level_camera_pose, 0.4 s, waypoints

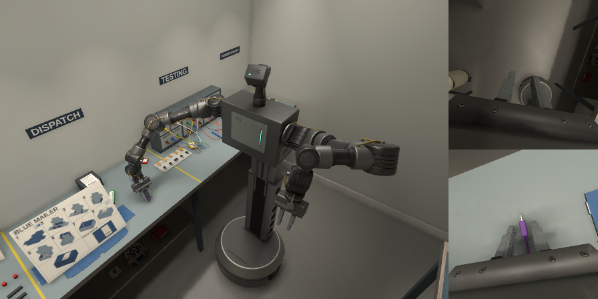R -478 1209 1076, 34 88 -32, -69 0 -73, 30. L 225 818 593, -17 96 -23, -79 0 61, 30. Base. Camera 1231, 0 61 79, 100 0 0
R380802519534588468431500427030 L556704398483596477421500561030 B500500500

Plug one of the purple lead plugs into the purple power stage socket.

R381804519535588467431500427030
